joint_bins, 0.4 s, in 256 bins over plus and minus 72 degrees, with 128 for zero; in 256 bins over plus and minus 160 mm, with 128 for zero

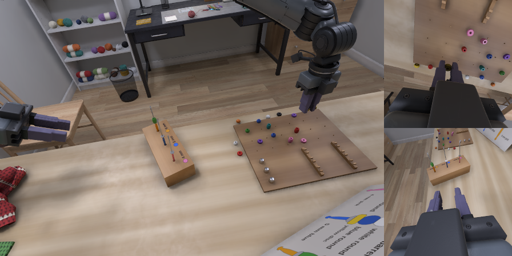R joints 2 68 -65 99 -20 28 10, 211 -225 191, 6 85 -52, 100 -7 0, 30. L joints -12 4 38 82 -36 -72 -4, 273 468 81, 1 0 -100, -4 -100 0, 15. Torso joints 786. Base. Camera 648 17 512, -70 14 -70, 29 95 -10

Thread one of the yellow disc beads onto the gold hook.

128 128 128 128 128 128 128 83 113 113 117 158 129 118 137 0 128 128 128 128
